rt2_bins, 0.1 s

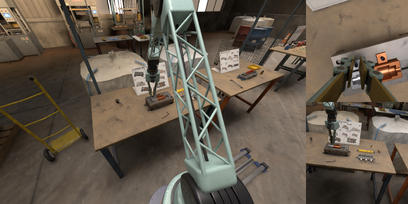R 828 -186 117, 0 0 -100, -39 -92 0, 14. Base. Camera 56 174 775, 67 -32 -67, -43 -90 0

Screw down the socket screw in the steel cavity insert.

0 128 129 128 128 128 160 223 128 128 128
